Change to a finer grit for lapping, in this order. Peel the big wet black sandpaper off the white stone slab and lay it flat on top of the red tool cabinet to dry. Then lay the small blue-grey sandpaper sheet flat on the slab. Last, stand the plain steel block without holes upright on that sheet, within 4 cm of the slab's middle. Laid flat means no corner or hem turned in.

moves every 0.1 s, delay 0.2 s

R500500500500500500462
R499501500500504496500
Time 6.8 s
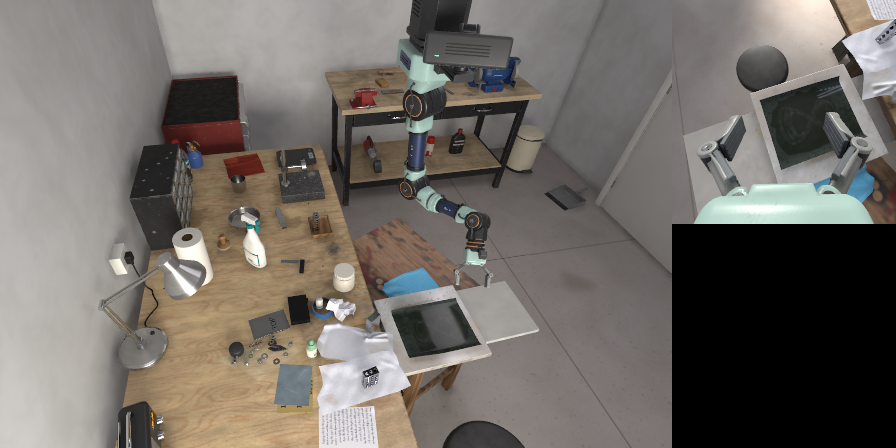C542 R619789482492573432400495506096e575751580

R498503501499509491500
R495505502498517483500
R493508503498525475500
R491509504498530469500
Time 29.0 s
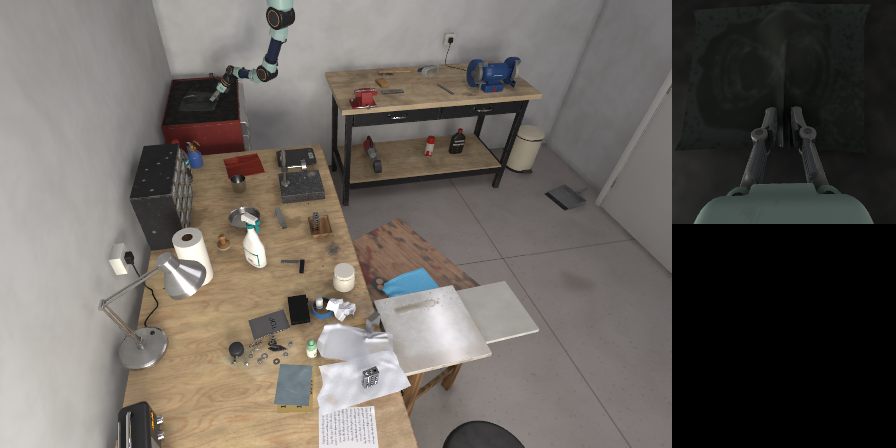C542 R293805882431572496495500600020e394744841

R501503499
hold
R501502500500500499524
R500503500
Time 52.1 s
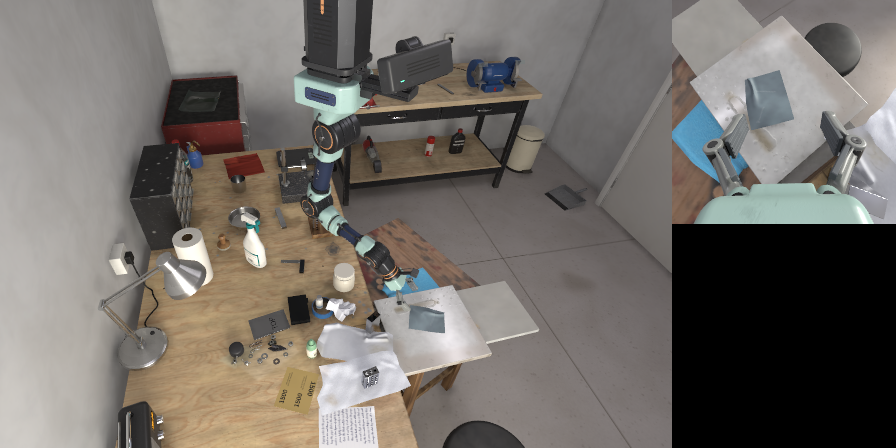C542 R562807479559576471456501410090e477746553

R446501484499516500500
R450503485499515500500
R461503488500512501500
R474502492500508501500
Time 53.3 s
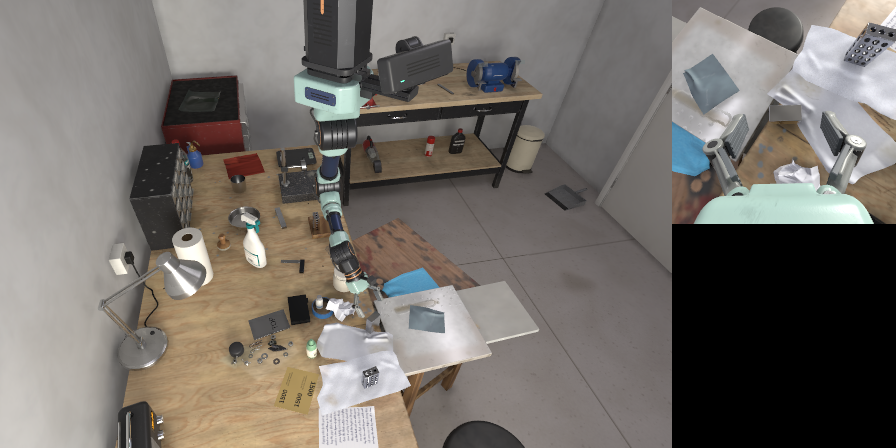C542 R530808470547575454430500429090e488742569

R505524494
R504519495
R502511497
hold
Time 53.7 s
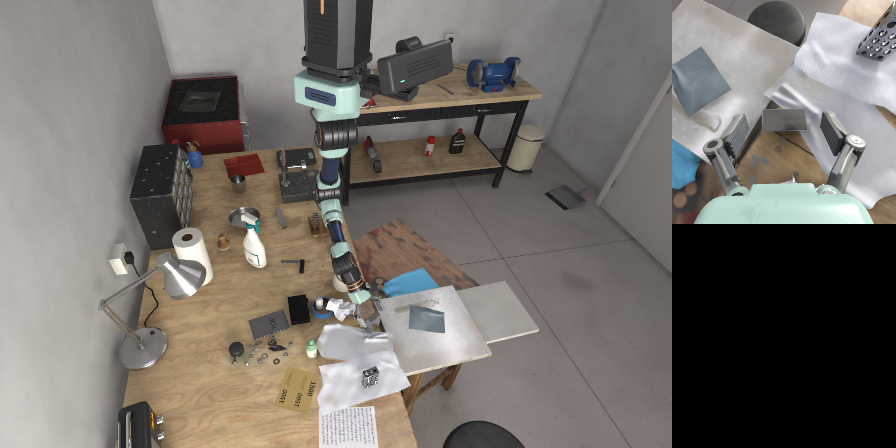C542 R532819467547575454430500428090e488745562

hold
R500499500500500500460
R500500500500500500460
R500500500500500500460
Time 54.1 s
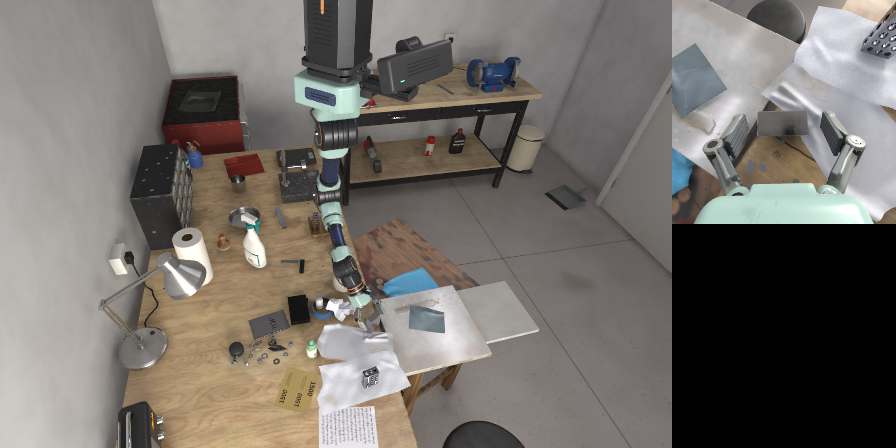C542 R533822467547575454430500428090e488746560

R500500500500500500460
R500500500500500500460
R500500500500500500460
R500500500500500500490
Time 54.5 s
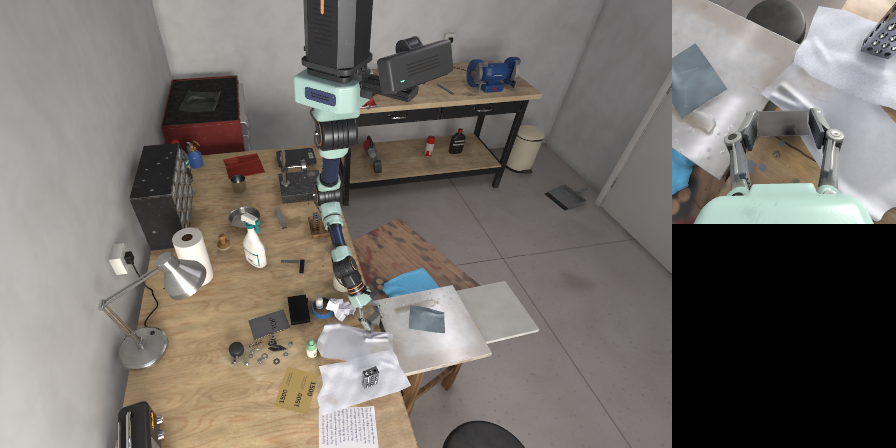C542 R533822467547575454430500428056e488746560

R500500500500500500490
R500500500500500500490
hold
hold
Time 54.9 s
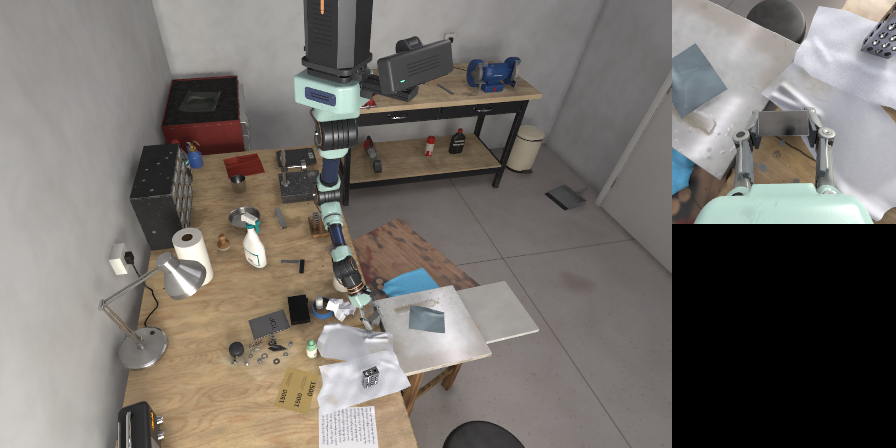C542 R533822467547575454430500428050e488746560

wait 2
R500491500500499500500
R501481500
R507467500500497500500
R515458503500495500500
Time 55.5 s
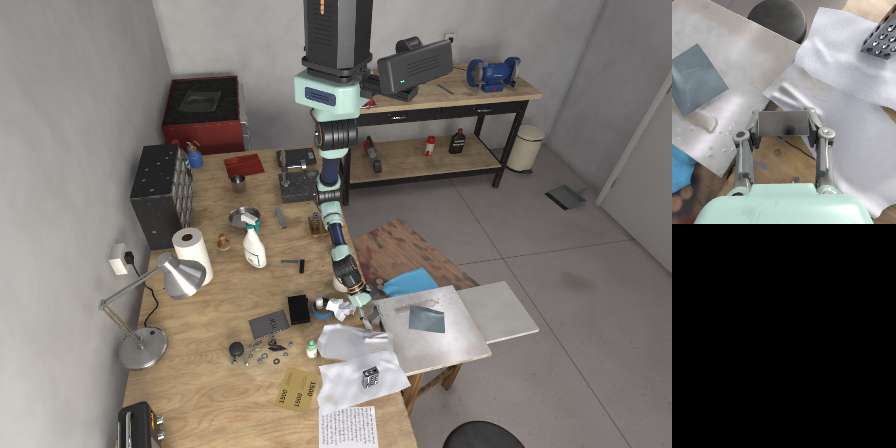C542 R533820467547576455431500428050e488745561

R529462506499492500500
R542472508499490499500
R551482509500489499500
R552491511500488499500
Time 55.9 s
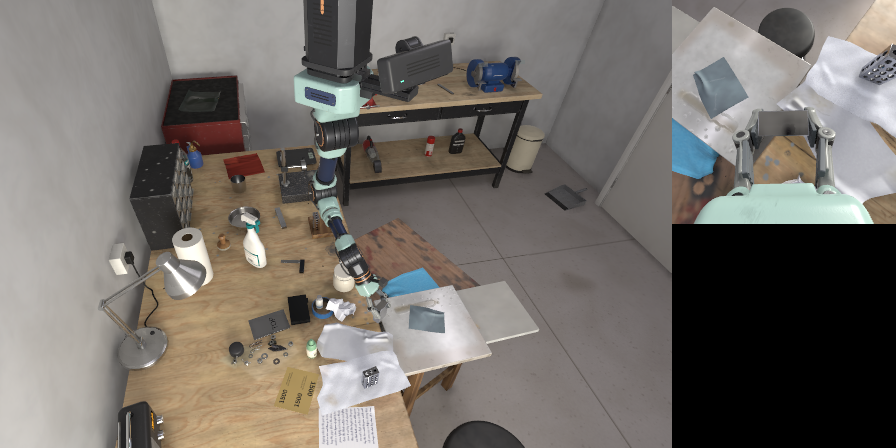C542 R542806469550576459437499422050e484744562

R554497512500488499500
R554500512500488499500
R552503512500488499500
R552506512500488499500
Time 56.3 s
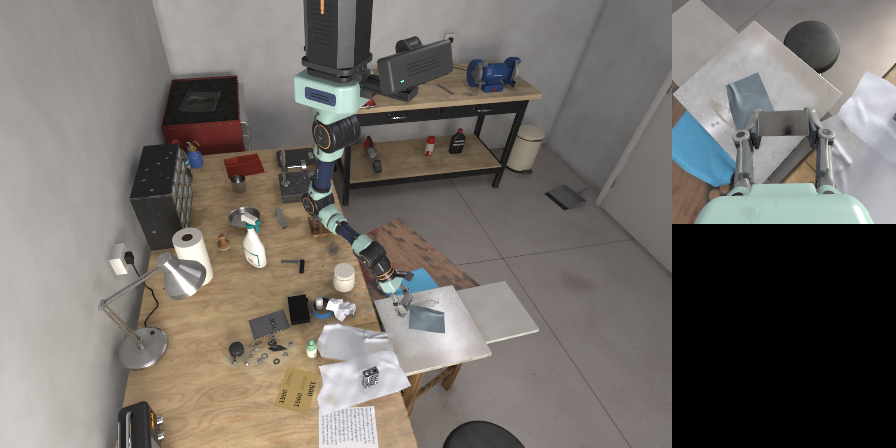C542 R567804474557576469453499412050e481748546

R548510511500489499500
R543516510500490499500
R531526507501492499500
R518533504
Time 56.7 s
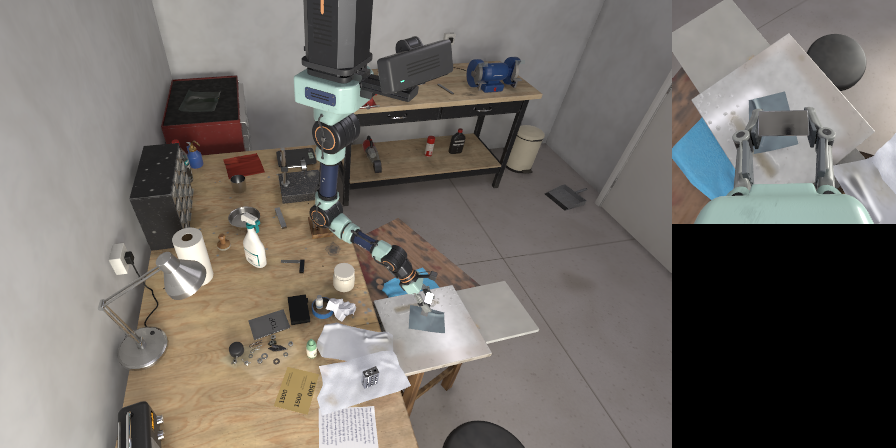C542 R585809478561576477466499406050e488750537

R507536501500498500500
R501532501
R500524500
R500517499
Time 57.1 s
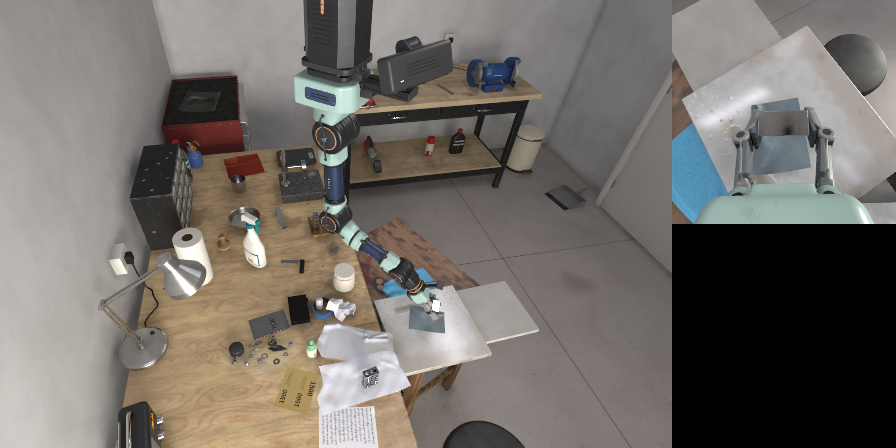C542 R592824480563576482472500404050e496751530

R500512499
R499511499
hold
R500500499
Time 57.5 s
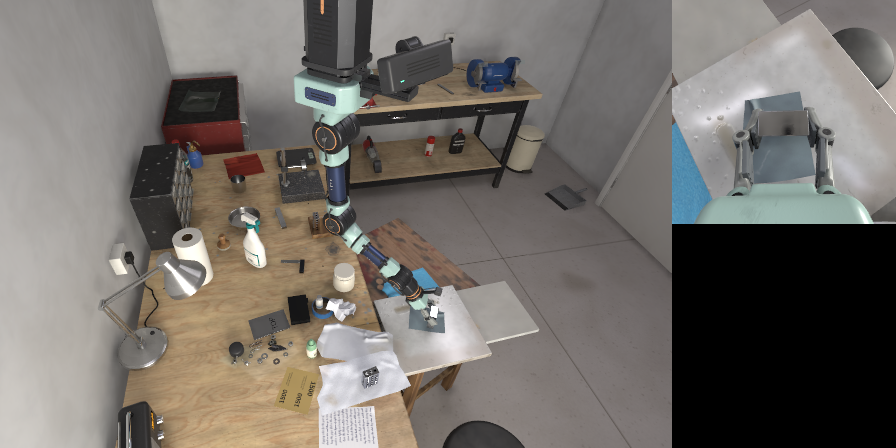C542 R592833480563576482472500404050e501751527

hold
hold
R500498500
hold
hold
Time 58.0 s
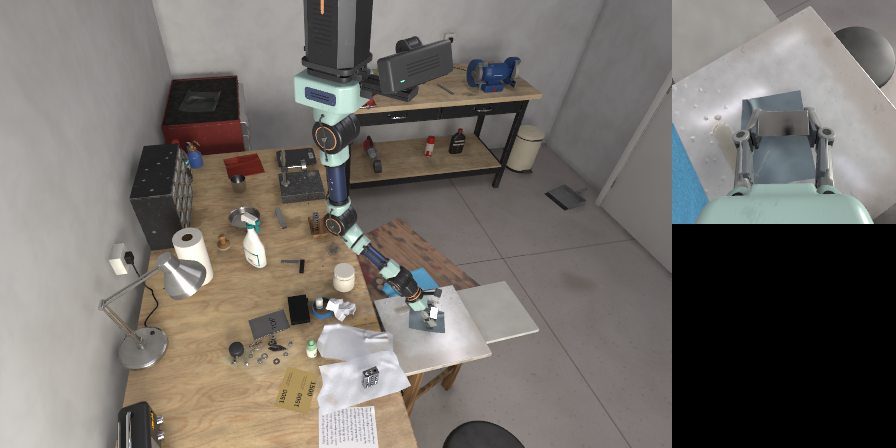C542 R592833480563576482472500404050e501751527

hold
R501500500500500500510
R501501500500500500508
hold
R498502501
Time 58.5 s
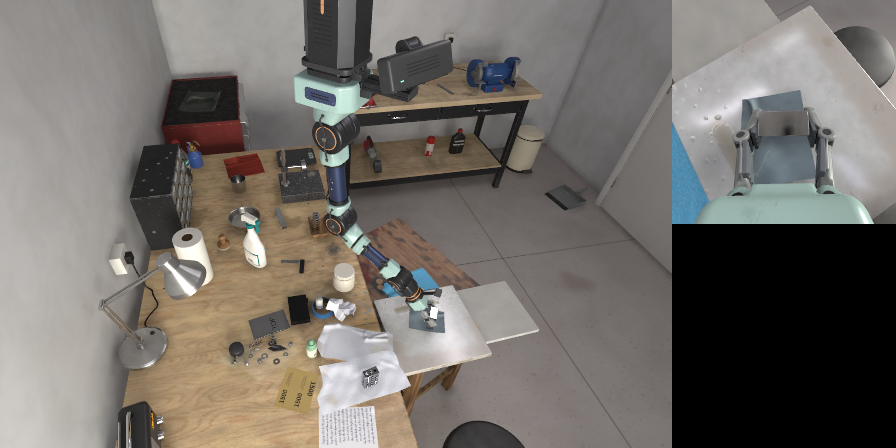C542 R592833480563576482472500404051e501751527

R499501500500500500524
R499500500
R499497500
R495492502
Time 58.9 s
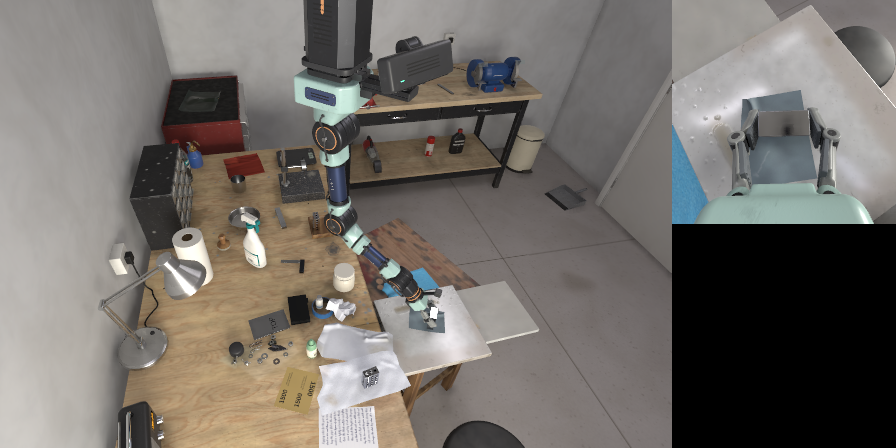C542 R592833480563576482472500404059e501751527

R490484503
R485475504
R484467505
R485460505
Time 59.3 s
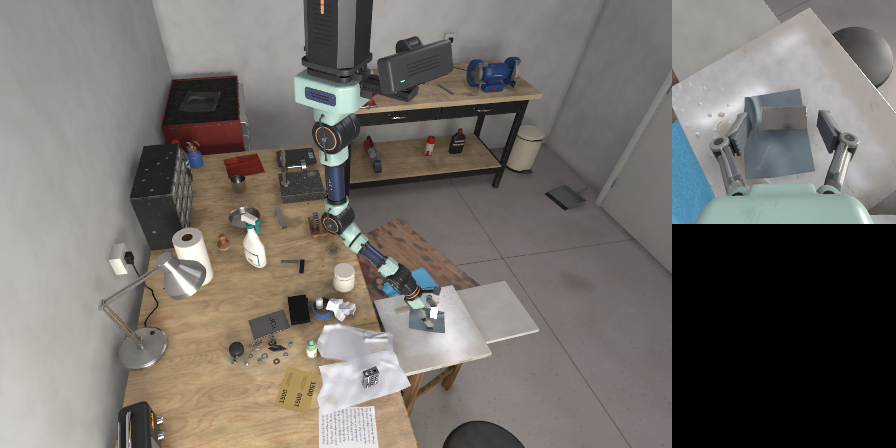C542 R589828480563576482472500404083e495751531

R487457503
R489460502
R492466502
R495475502
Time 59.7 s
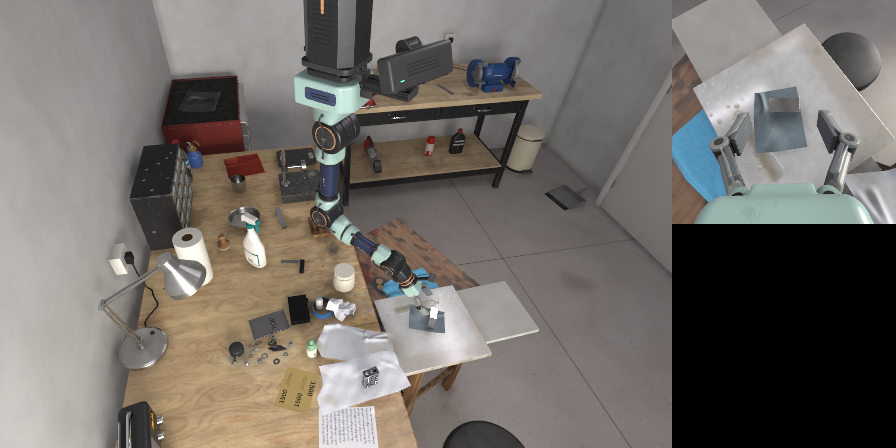C542 R583811482562576481472500404083e486750538

R497485501
R499493500
hold
hold
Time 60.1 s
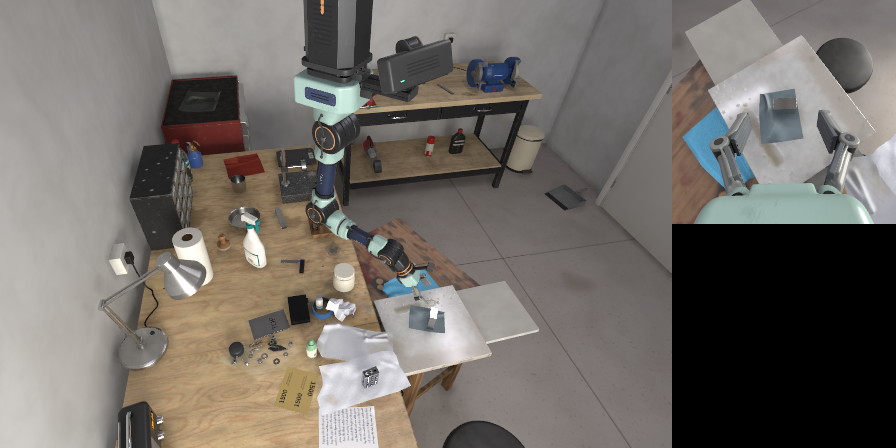C542 R581802483563576482472500404083e484750540

hold
hold
hold
hold
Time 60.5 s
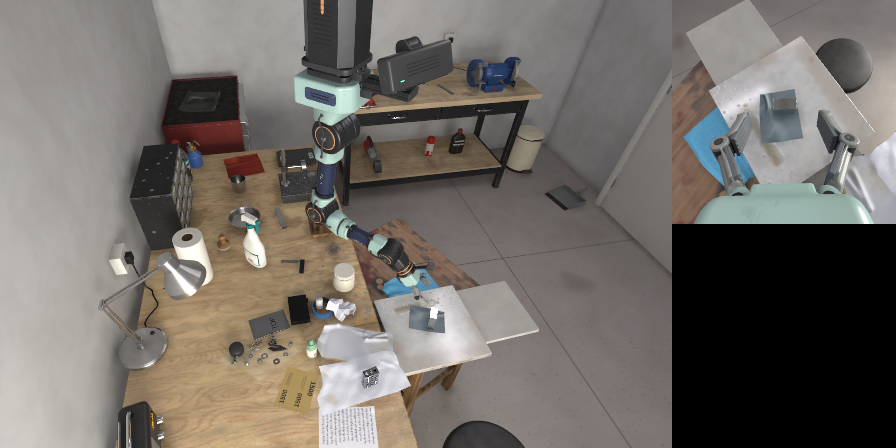C542 R581801483563576482472500404083e484750540

hold
hold
hold
hold
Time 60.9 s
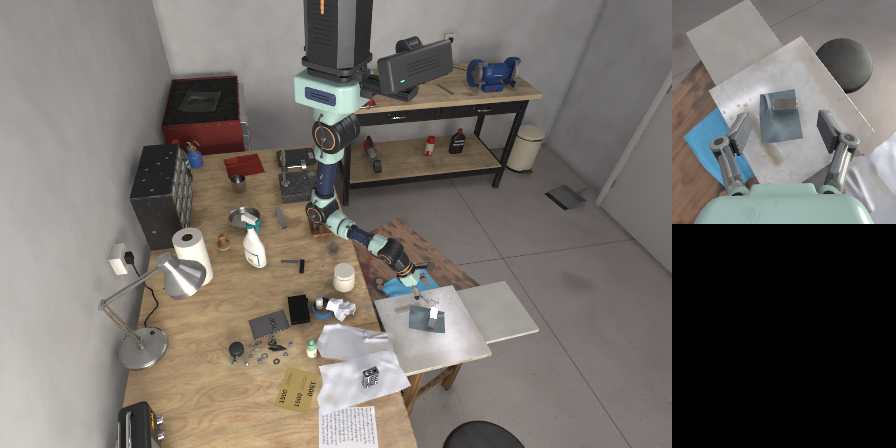C542 R581801483563576482472500404083e484750540

done
